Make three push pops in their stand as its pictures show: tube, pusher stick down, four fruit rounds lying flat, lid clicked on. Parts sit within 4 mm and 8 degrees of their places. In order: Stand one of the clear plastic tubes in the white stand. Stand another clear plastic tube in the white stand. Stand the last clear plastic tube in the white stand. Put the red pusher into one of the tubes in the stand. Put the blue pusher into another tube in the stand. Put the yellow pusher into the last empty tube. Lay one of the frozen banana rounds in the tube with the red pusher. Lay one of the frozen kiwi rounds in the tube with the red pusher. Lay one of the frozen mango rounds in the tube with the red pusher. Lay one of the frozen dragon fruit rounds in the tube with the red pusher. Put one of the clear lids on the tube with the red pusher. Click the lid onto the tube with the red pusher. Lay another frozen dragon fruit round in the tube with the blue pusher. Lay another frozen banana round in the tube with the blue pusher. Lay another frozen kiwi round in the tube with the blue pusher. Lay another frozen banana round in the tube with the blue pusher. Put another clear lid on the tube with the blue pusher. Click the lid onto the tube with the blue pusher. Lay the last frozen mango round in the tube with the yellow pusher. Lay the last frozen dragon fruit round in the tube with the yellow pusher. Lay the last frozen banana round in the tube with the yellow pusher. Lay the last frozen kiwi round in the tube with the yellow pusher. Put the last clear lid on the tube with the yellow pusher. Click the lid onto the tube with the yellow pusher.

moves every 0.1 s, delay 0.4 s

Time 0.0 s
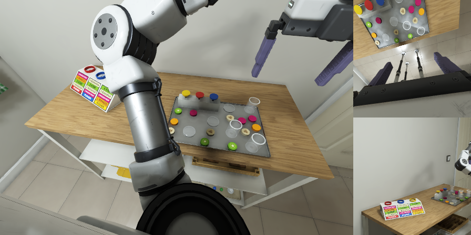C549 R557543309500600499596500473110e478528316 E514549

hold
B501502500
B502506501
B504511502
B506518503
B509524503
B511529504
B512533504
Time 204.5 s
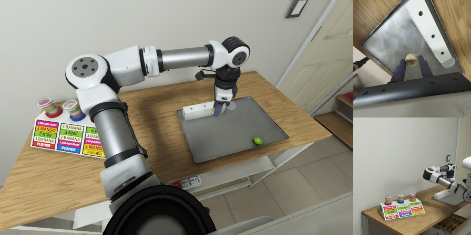C549 R539603344501600500518499598035e451549319 E485549

R445488497
R445488497
R445489497
R444489498e479492457
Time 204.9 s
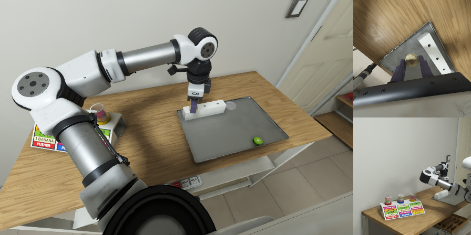C549 R516597343501600500518500598035e433550306 E485549

R444490498e482489456
R444490497
R445491497
R444492498e492493465
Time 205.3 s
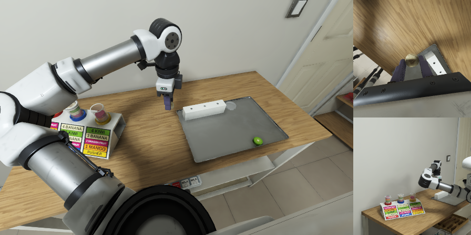C549 R493592343501600500518500598035e421553291 E485549

R444492497e495489466
R444493497
R444496497e495503478
R445500498e498495476
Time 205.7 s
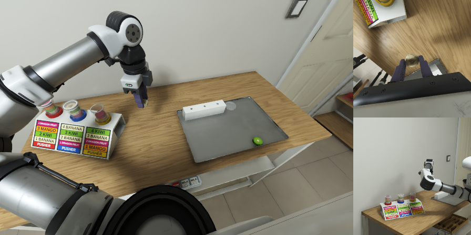C549 R470588342501600500518500598035e413552274 E485549

R450502498e500493480
R464506498
R477510499500500501500
R490508500
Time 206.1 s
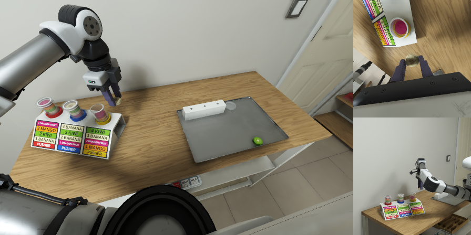C549 R449586342501600500518500598035e411551262 E485549

R497503500
hold
hold
R500504500
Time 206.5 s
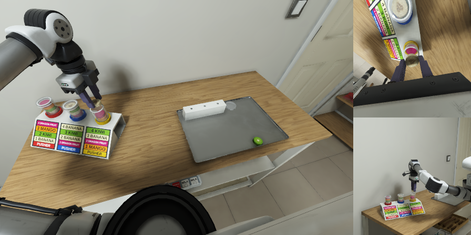C549 R430588342501600500518500598035e410550255 E485549

R499508500
R499510500
R500509500500500500511
R500506500
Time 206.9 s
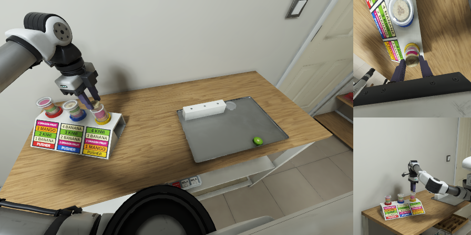C549 R429589342500600500518500598035e410550255 E485549

hold
hold
hold
hold
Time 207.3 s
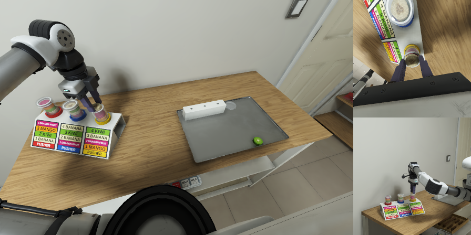C549 R429593342500600500518500598036e409552255 E485549

R502490500
R506481500
R522481498500503500500
R539487496500507500500
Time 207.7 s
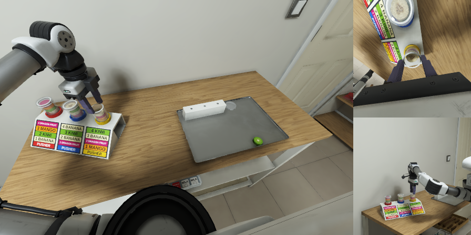C549 R429593342500600500518500598046e409553255 E485549

R551494495500509500500
R554499495500510500500
R555503495500510500500
R555505495500510499500
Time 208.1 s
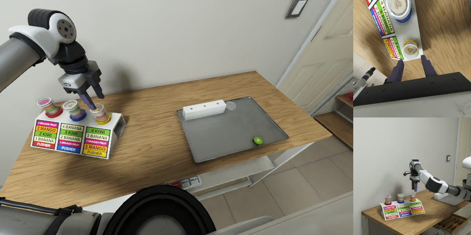C549 R435587341500600500521500598046e410550256 E485549

R554507494500511499500
R554507494500511499500e508492523
R555507495500510500500
R555508495500510500500
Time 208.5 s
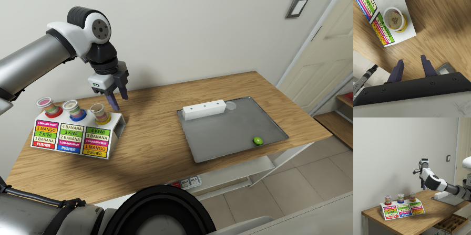C549 R457586338499600500534500594046e412547261 E485549

R554510494500511499500
R553510495500511499500
R554510495500510500500e517509545
R554510495500510500500e521511548
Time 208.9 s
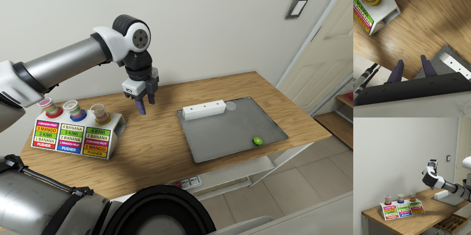C549 R480590335499600500548500588046e415544270 E485549

R554511495500511499500
R553511494500511499500
R553512494500510500500e533512547
R553512495500510500500e537515547
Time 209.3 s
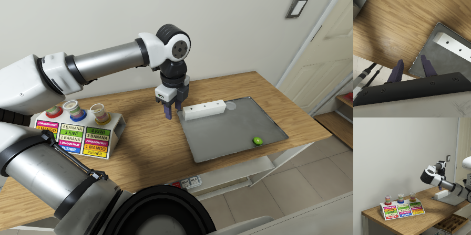C549 R503593332499600500561500579046e422543286 E485549

R554513495500511499500
R553513495500511499500
R553514495500510499500
R553515495500510500500
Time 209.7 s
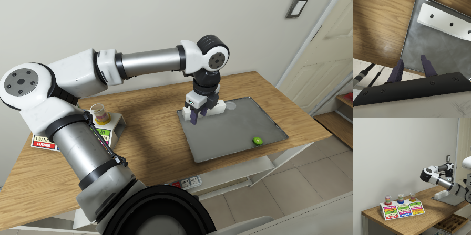C549 R525598329499600500572500569046e435546305 E485549

R553515495500510500500
R552516495500511500500
R551518495500511499500
R551519495500510499500
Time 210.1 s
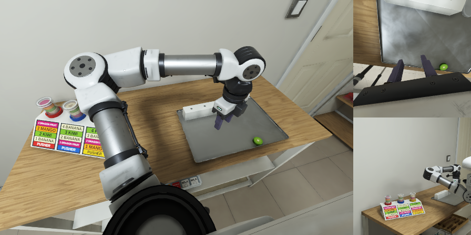C549 R547604326500600500582500557046e453548320 E485549

R548521495500510499500
R542522495501509499500
R530520497501506499500
R517517499
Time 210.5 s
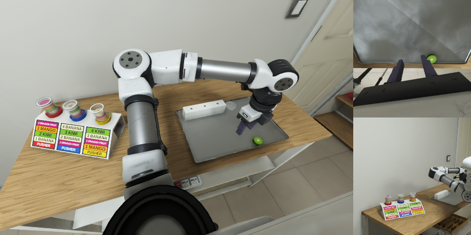C549 R569611323499600500590501543046e475550329 E485549

R507510500
hold
R500500500
hold
